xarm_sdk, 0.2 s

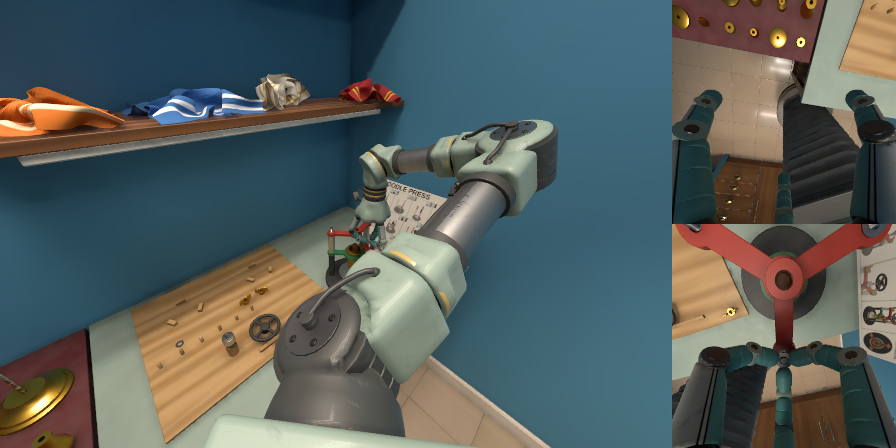R -10 -658 217, 0 0 -100, -100 -4 0, 14, tips 0 -15 133, 13 7 132, -13 7 132. L 451 -29 325, 0 0 -100, 0 -100 0, 142, tips 0 82 147, 71 -41 147, -71 -41 147. Base. Head -84 32. Camera 32 -92 634, 9 -84 -53, -99 -10 0
right.set_servo_cartesian([-10.5, -657.9, 217.0, 179.9, 0.1, -87.7])
right.set_gripper_position(81)
right.move_thumb(0.0, -14.6, 132.5)
right.move_index(12.8, 7.3, 132.1)
right.move_middle(-13.0, 7.4, 132.1)
left.set_servo_cartesian([451.3, -28.7, 325.1, -179.9, 0.1, 0.1])
left.set_gripper_position(850)
left.move_thumb(0.0, 82.0, 146.6)
left.move_index(71.1, -41.0, 146.5)
left.move_middle(-71.1, -41.0, 146.5)
base.move(0.0, 0.0, 0.0)
head.move(-84.0, 32.1)

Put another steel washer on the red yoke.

right.set_servo_cartesian([-10.5, -658.0, 210.6, 179.9, 0.1, -87.7])
right.set_gripper_position(0)
right.move_thumb(0.0, 1.4, 119.5)
right.move_index(-8.1, -4.6, 113.1)
right.move_middle(8.0, -4.6, 113.1)
left.set_servo_cartesian([451.3, -28.8, 325.2, -179.9, 0.1, 0.1])
base.move(0.1, 0.0, 0.0)
